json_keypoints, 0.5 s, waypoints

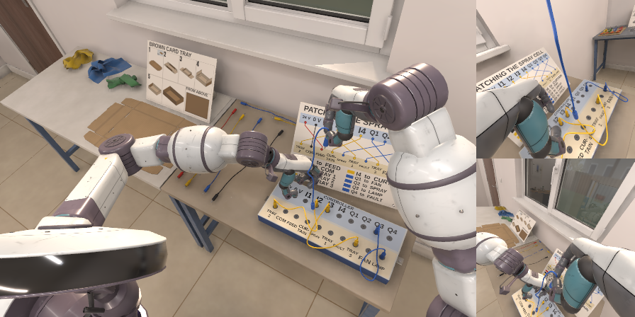R 653 -138 513, -15 25 -96, 87 49 -1, 0, tips 24 45 134, 28 65 136, 9 56 79. L 673 -67 187, -13 -23 -96, -87 50 0, 19, tips 24 -30 133, 25 -86 135, 9 -54 93. Base. Camera 165 -299 1084, 46 43 -78, 54 -83 -14
{"right": {"points": [671.4, -168.4, 627.7, 644.7, -143.3, 513.0, 662.1, -133.4, 512.8], "thumb": [24.2, 45.1, 134.3], "index": [28.0, 64.6, 136.2], "middle": [8.8, 55.8, 79.0]}, "left": {"points": [689.6, -39.8, 302.3, 656.4, -57.5, 186.6, 690.5, -77.2, 186.6], "thumb": [24.0, -30.3, 133.2], "index": [25.2, -85.9, 135.4], "middle": [8.7, -54.3, 93.0]}, "base": [0.0, 0.0, 0.000]}

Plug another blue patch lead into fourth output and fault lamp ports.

{"right": {"points": [671.7, -168.7, 627.6, 644.8, -143.6, 513.0, 662.1, -133.7, 512.9], "thumb": [24.4, 51.2, 131.5], "index": [29.0, 59.0, 133.2], "middle": [8.9, 55.0, 79.6]}, "left": {"points": [678.9, -66.3, 304.3, 644.7, -86.9, 189.5, 678.7, -106.5, 189.6], "thumb": [24.1, -31.8, 133.1], "index": [25.1, -83.9, 135.4], "middle": [8.0, -53.9, 92.8]}, "base": [-0.2, 0.0, 0.000]}
